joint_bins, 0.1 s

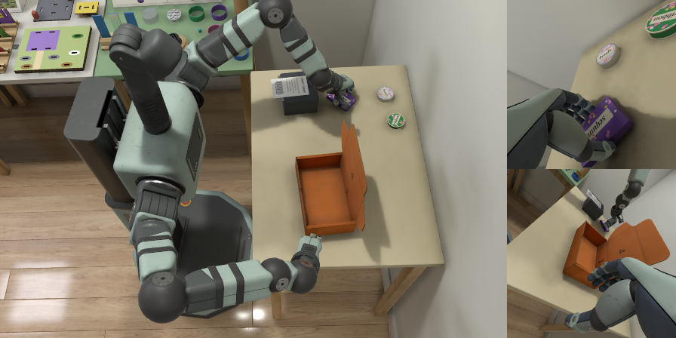R joints 155 50 18 111 21 -44 -100, 436 -236 961, 1 1 -100, 18 98 1, 55, tips 13 6 105, 17 73 105, 4 74 106, -10 74 102. L joints 128 23 14 104 47 10 32, 521 363 822, 1 0 -100, -58 -81 -1, 47, tips 13 -10 104, 18 -70 106, 3 -70 105, -10 -70 102. Torso joints 656. Base. Camera 422 -620 2155, -11 46 -88, 99 12 -5

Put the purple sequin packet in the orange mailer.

128 128 128 128 128 128 128 174 128 128 128 128 128 128 128 128 128 128 128 128 139 128 128 131 131 121 125 103 128 128 128 128 128 128 128 128 128 128 128 128 128 128 128 128
